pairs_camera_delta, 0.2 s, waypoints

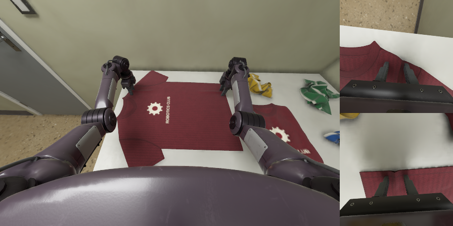R 357 -146 775, 1 54 84, -2 84 -53, 38. L -260 -153 779, 0 54 84, 1 -84 54, 39. Base. Head 0 57. Camera 1390, 0 -54 -84

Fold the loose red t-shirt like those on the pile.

R: position x=+0 y=+1 z=+3 rotation rx=-0.2 ry=-0.7 rz=-0.2 grip=-7 | L: position x=+0 y=+3 z=+4 rotation rx=+0.0 ry=+0.0 rz=+0.0 grip=-7 | base forward=+0 left=+0 turn_left=+0.0
